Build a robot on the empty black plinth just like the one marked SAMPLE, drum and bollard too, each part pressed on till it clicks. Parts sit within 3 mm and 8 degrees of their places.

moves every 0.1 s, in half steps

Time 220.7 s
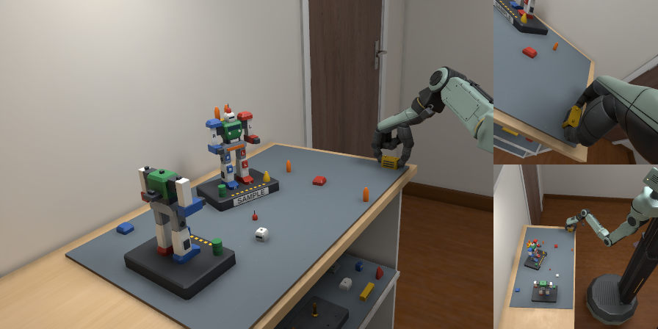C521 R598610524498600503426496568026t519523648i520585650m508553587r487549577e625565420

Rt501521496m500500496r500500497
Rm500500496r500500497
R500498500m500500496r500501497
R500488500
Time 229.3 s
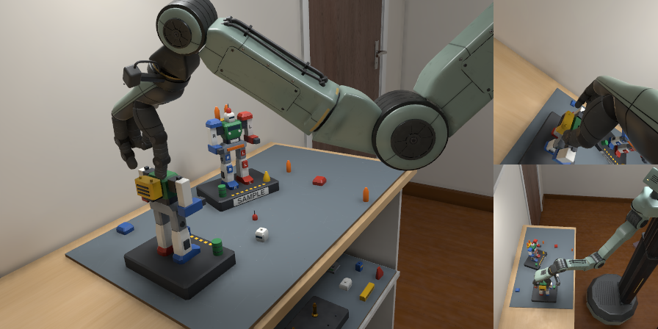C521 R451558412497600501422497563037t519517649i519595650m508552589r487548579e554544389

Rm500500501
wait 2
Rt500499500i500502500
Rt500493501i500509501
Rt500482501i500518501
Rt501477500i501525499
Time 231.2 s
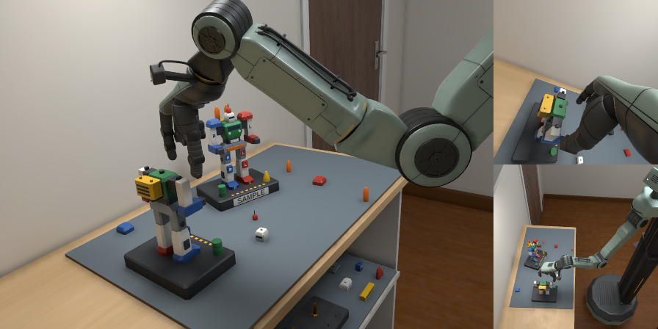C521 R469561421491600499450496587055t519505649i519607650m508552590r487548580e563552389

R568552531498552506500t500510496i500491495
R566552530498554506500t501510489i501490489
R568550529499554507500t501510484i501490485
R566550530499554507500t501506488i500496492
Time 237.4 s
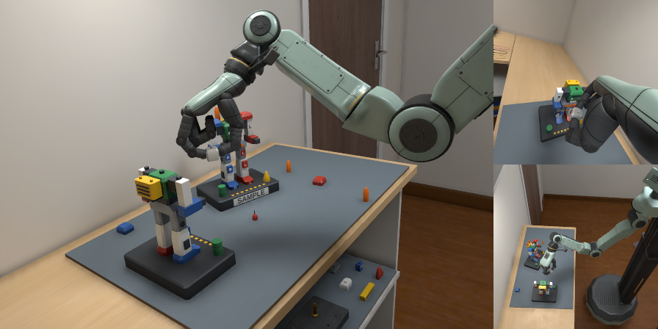C521 R478563428501597476403495475009t522536628i524574631m508554575r487552568e572552413

R448484477497444500500
R450484479498450499500
R453484478500456500500
R453486478500460500500
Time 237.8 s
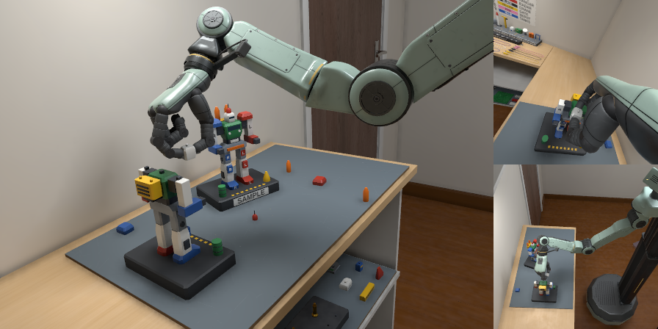C521 R467560423510597478420495441009t522536628i524574631m508554575r487552568e557537419

R456490481500466500500
R459492481499472502500
R462496483500480503500
R468508486502490501500
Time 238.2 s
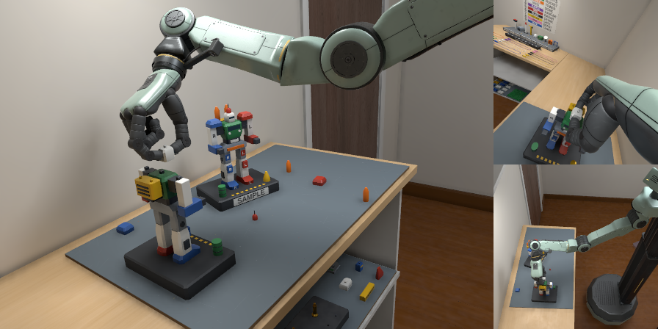C521 R458559419515597480433495426009t522536628i524574631m508554575r487552568e545520420

R478520489
R488516495
R497508500
hold
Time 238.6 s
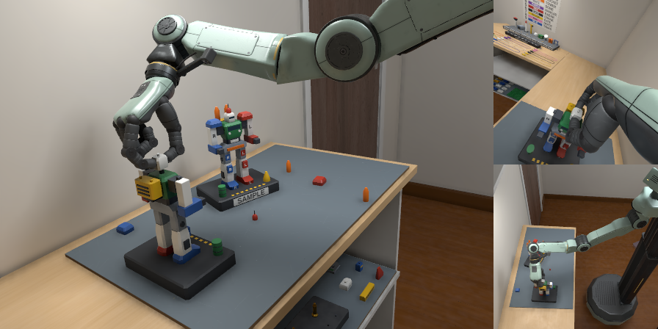C521 R456562418515597480433495426009t522536628i524574631m508554575r487552568e542517419

hold
hold
hold
hold
R500502500499496502500
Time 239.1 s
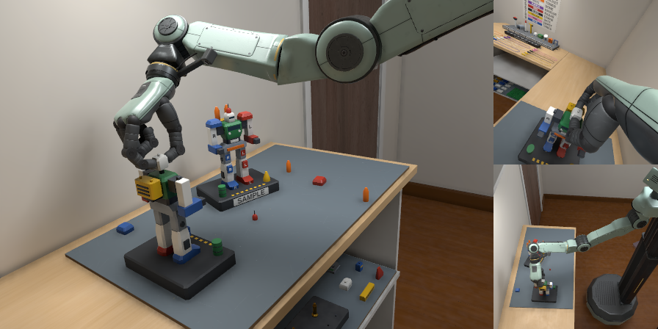C521 R456562418514597480433495426009t522536628i524574631m508554575r487552568e543518419

R500504500497494503500
R499504502497496503500
R499504502499498502500
R500504500
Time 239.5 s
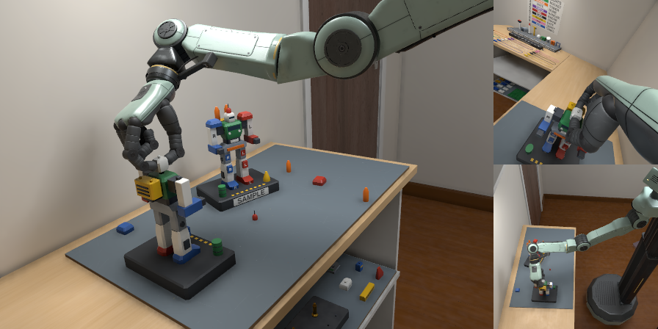C521 R456563418514597479435493424009t522536628i524574631m508554575r487552568e542516420

R500506500
R500510500
R500512500
R500512500
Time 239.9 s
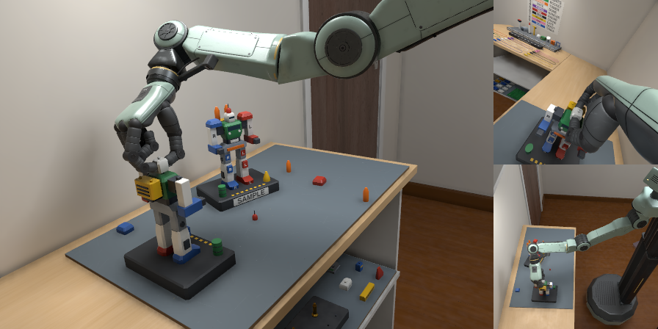C521 R456564418513597479435492424009t523536628i524574630m508554575r487552568e542516420

hold
Rt501509497
hold
Rt501510497i503486493
R502516501t500511496i503485492
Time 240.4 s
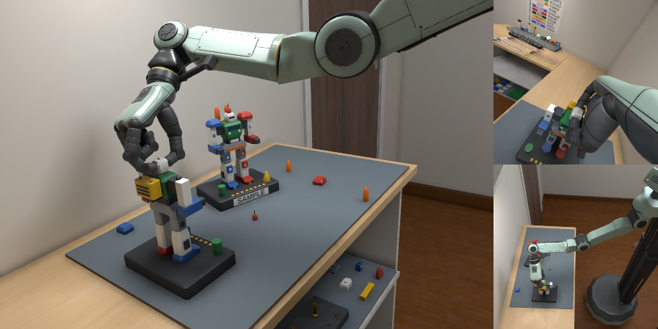C521 R456564418513597479435493424009t523536628i524574630m508554575r487552568e542516420

R502522501
R501524498
R501526498
hold
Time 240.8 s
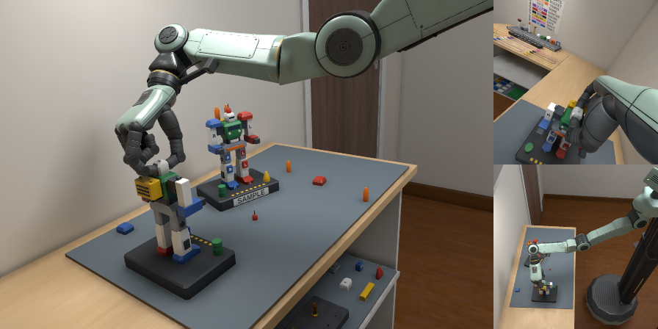C521 R456566418513597479435492424009t523536628i524574629m508554575r487552568e542516420

Rt500512495i502486494
R502512501
R500502500
R500496500
R501494498
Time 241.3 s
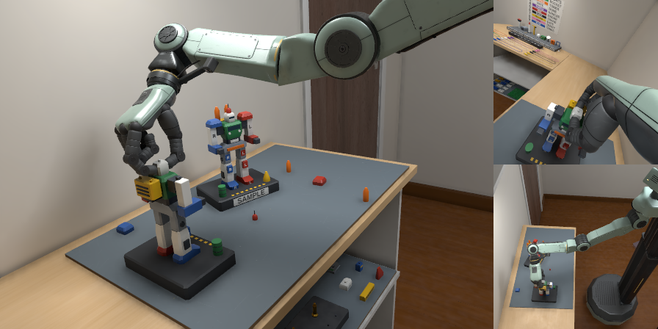C521 R456565418513597479435493424009t523536628i524574630m508554575r487552568e542516420

R501494498
hold
hold
R500494500t500509497i502488495
Rt500503499i501496499
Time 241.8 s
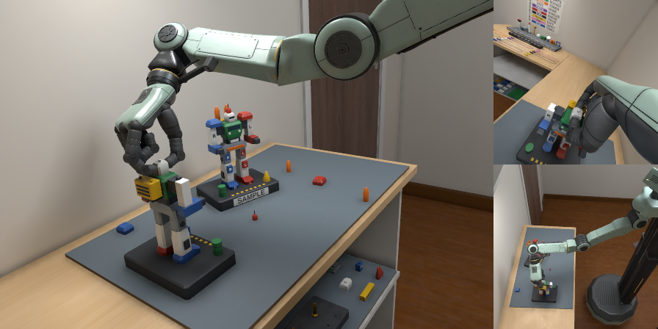C521 R456565418514597479435493424009t523536628i524574631m508554575r487552568e542516420

R500492500t500500499i500500499
R500492500t500499499i500501499
R500484500
R505474504t500499500i500500499
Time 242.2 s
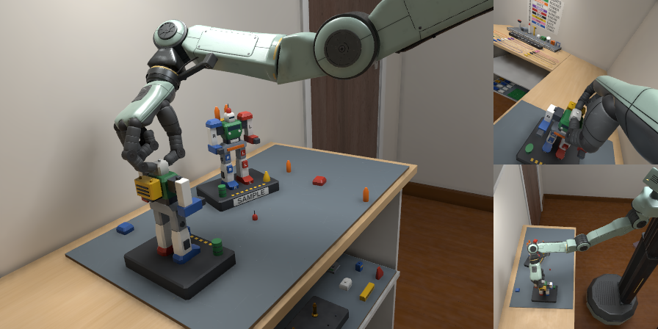C521 R456564418513597479435493424011t523535628i523576631m508554575r487552568e542516420

R519456518502502501500t500497500i499503500
R537448537503502503500t500493501i499508500m500499505r500498504
R559482561505504504500t500491501i499510500m500499507r500499506
R574526576505506504500t500494500m500500507r500499506
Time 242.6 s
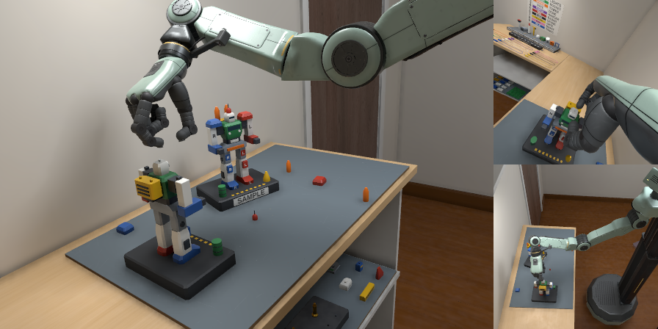C521 R463555426510598482434493425021t523528629i523583631m508553580r487550571e548522423

R579554580505508507500t500498500m500500507r500499506
R577558579506508508500m500499506r500498505
R579560577508508506500m500499505r500498504
R577560576509508505500
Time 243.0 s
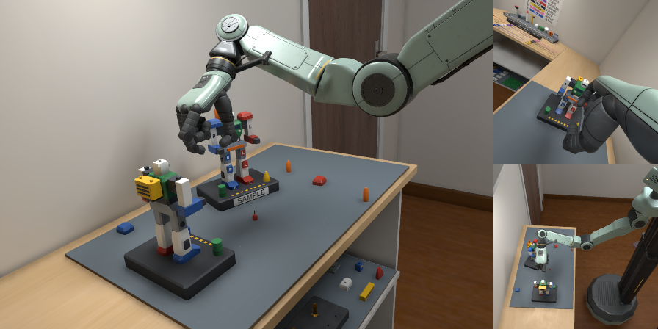C521 R480567444503599486430492429025t522526629i522587630m508552588r487548578e563537428

R571570571509508505500
R562580563508508506500r500500501
R546596547508506506500
R531606529507506504500
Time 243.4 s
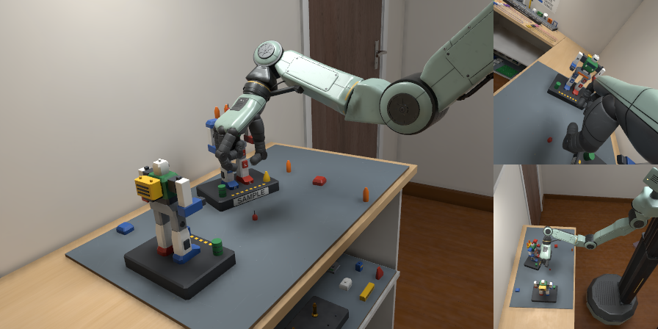C521 R493585458497600491426492433025t522526629i522587630m508552589r487548580e575546429

R515602513506506502500
R505592504505504504500
R500570500
R501548498
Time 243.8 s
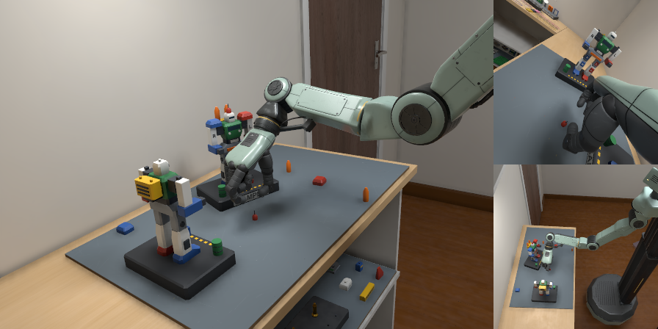C521 R495603460495600494424492435025t522526629i522587630m508552589r487548580e579550427

R500526500
R500512500
hold
hold
hold
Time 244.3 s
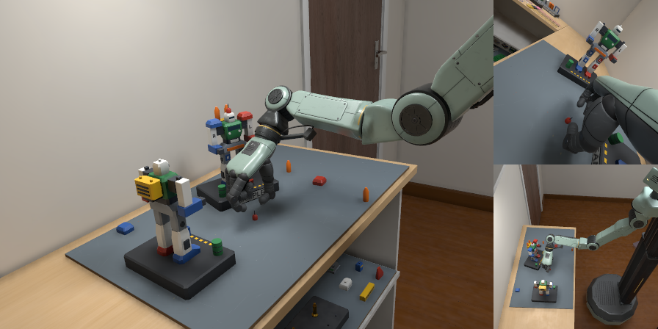C521 R495608460494600494424492435025t522526629i522587630m508552589r487548580e579550427

hold
hold
R500512497503502500500t500504500i500496500
R500524497t500505500i501495500
R501530498i501495500
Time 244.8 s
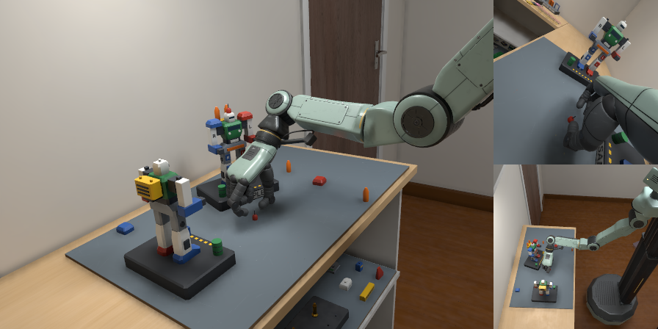C521 R495612460495600496424493436019t523529629i523582630m508552589r487548580e580551426

R500530500t500503500i501495500
R500524500i500495500
R500514500t499502500i500495500
Rt499503500i500495500
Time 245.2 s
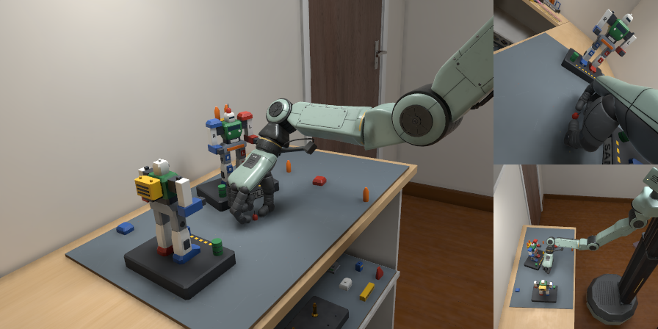C521 R495616460494600496424493436013t522532629i523576631m508552589r487548580e579550426

R500502500t500503500i501495500
Rt500504500i501495500
Rt500504500i501495500
Rt500504500i500495500
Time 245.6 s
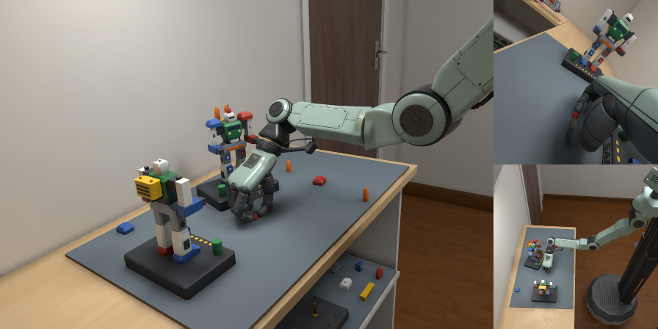C521 R495616460494600496424493436007t522536629i525571631m508552589r487548580e579550426

Rt500504500i500495500
Rt500504500i500495500
Rt500499500i500499500
R500506500t501503498i501496497m500500499r500500499
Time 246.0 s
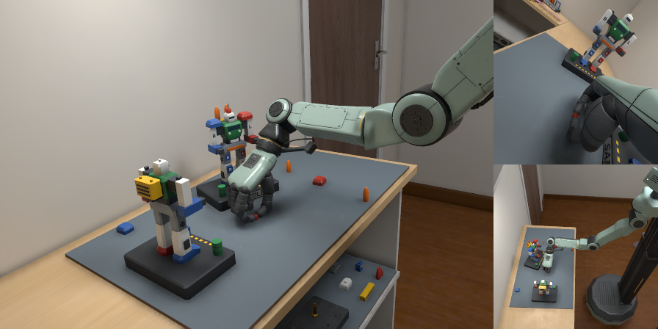C521 R495616460494600496424493436003t522538629i525567631m508552589r487548580e579550426

R500508500t501508496i502492495m500500496r500500496
Rt501511495i502490494
Rm500500496r500500496
Rt501512496i501490495m500500496r500500497
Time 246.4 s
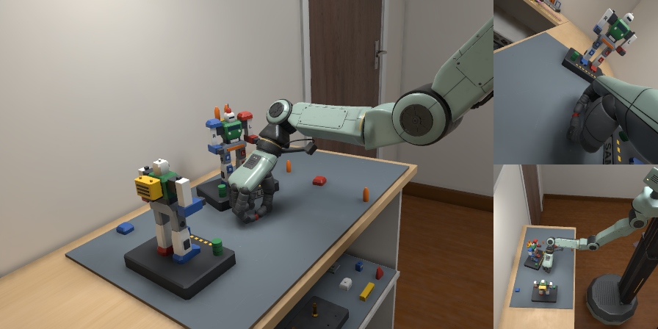C521 R496617460494600496424493436001t522539627i525566630m508552584r487548575e579550427

Ri502490495m500500496r500500497
Rm500500496r500501497
R498494499m500500496r500501497
R500476497
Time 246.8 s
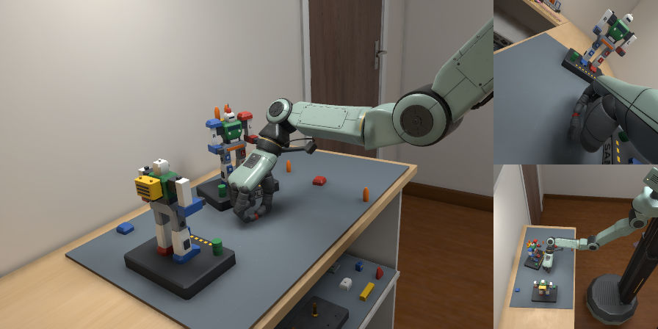C521 R495616460495600496424493436000t522540628i525566631m508553579r487549571e580550426

R498440499500502500500i502489494m500501497r500501497
R500410500
R501394498500502500500
R500390497500502500500m500501499r500502499
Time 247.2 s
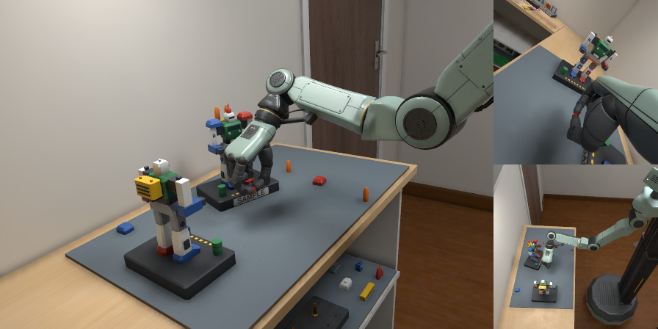C521 R495595460494600497423493437001t522540628i525566631m508554576r487550568e580551425

R491388492498502499500
R483392483498502499500
R466402466498504499500
R449416449498504499500
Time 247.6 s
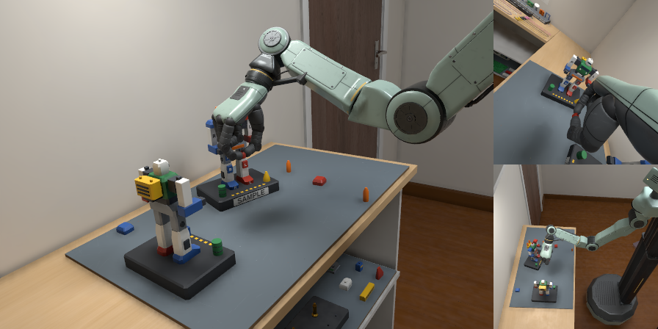C521 R490573454494600497421493439001t522540628i525566631m508554576r487552568e576549426

R437434436500502500500
R430452428500502500500
R427460425500504500500
R426460424
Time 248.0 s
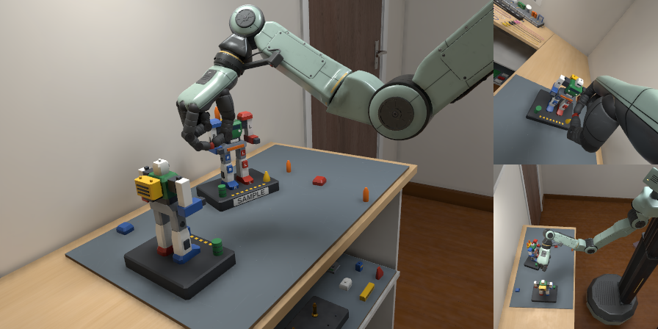C521 R475562438494600497419494441001t522540628i525566631m508554576r487552568e566544421

R427462425499502502500
R429464426499502502500
R434472433500502500500
R444482442
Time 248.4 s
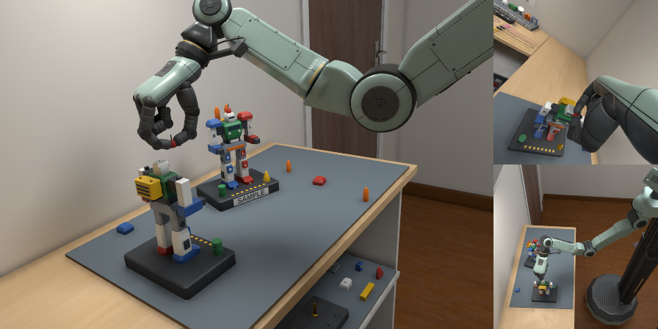C521 R459555422495600497419494442001t522540628i525566631m508554576r487552568e556538414

R463502460500502503500
R478516479
R492518494
R498510499
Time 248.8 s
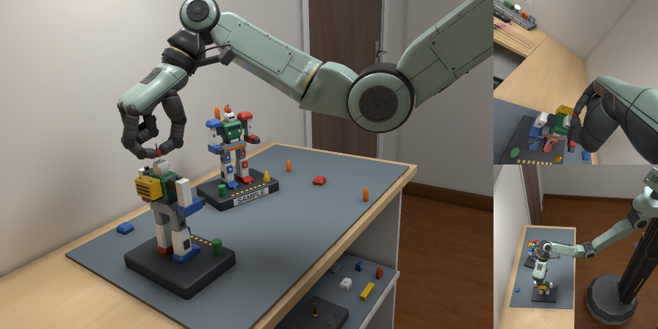C521 R455557418494600497418494443001t522540628i525566631m508554576r487552568e553537411

hold
Rt503511496
R500500500
hold
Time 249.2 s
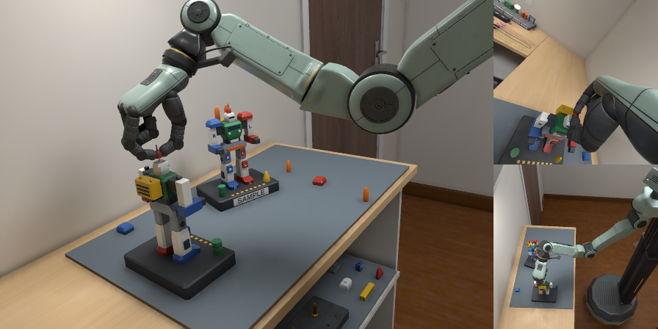C521 R455558417494600497418493443001t522540628i525566631m508554576r487552568e554537411

hold
R500502503498500499500
R502502504
R502502504
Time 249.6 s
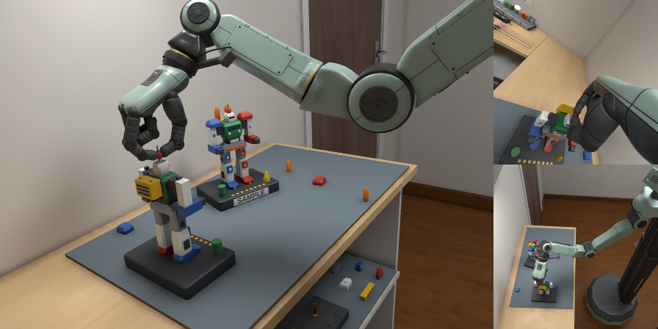C521 R455558418494600497418493443001t522540628i525566631m508554576r487552568e553537411

R502504501
R500506500
R500506500
R500508500
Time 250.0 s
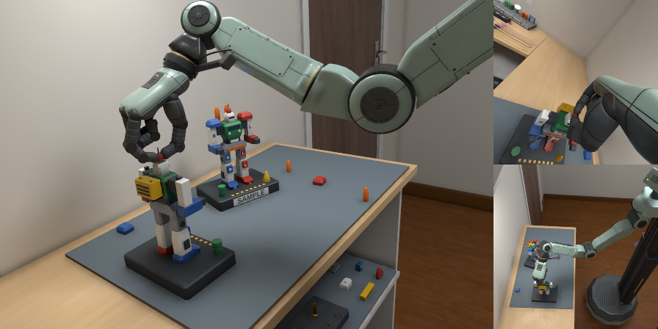C521 R455559418494600496418493443001t522540628i525566631m508554576r487552568e554537411

R500508500
R500506500
R500506500500500497500
hold
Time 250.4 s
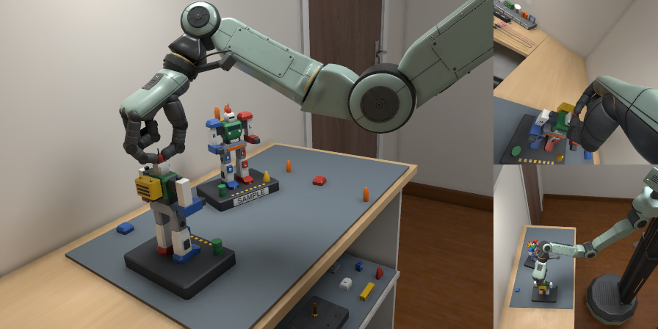C521 R455560418495600496418494443001t522540628i525566631m508554576r487552568e554537411

hold
R500502500t502508496i502492495
R500500500t501503499i501497499
R500496500t500499500i499500500
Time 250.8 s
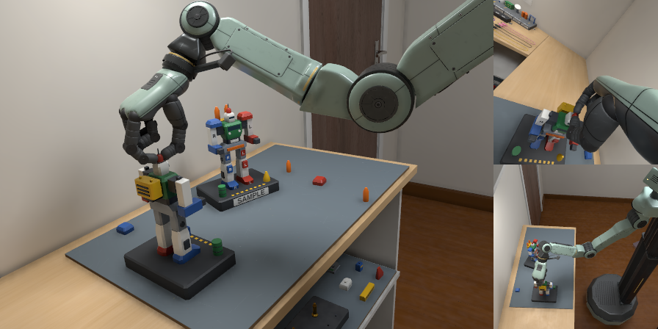C521 R455560418495600496418494443002t523539628i525566631m508554576r487552568e553537411

R501492498i499501500
R500492500t500499500
R500496500i500501500
Rt500498500i500502500
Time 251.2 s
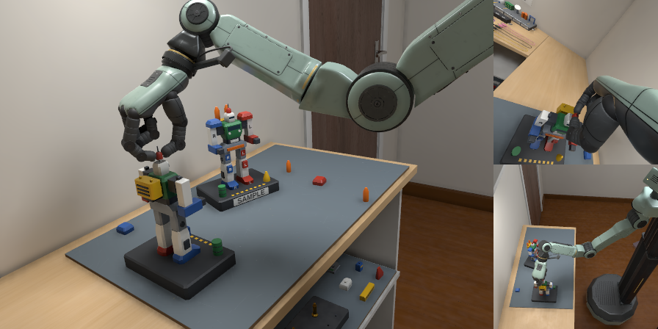C521 R455558418495600496418494443004t523537629i524568631m508554576r487552568e553537411

Ri500502499
hold
Rt500502500i500498500m500498514r500497512
Rt500505500i501496500
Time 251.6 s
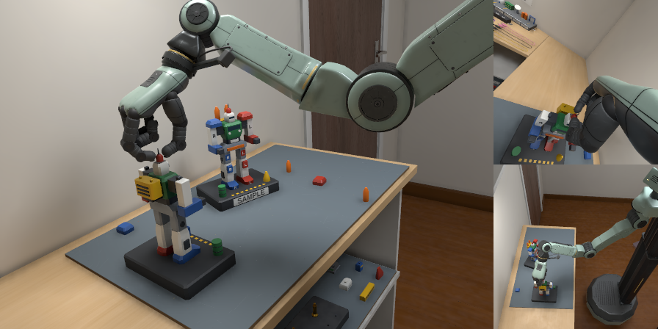C521 R455559418495600496418494443004t522537629i524568631m508552584r487549575e553537411

Rt500505500i501496500r500498509
Rt500505500i501495500
Rt500502499i500499499
Rt500503498i500497498m500500498r500500498
